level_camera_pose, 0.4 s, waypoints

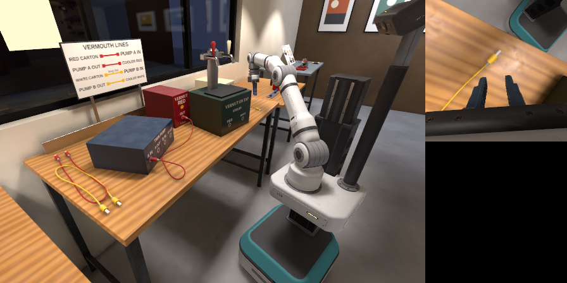R 287 391 1358, 10 98 -16, -8 -16 -98, 31. Base. Camera 507, 0 49 87, 100 0 0
R572598589510598484492484402031 B500500500

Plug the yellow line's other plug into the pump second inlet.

R573604591518596477450489414031
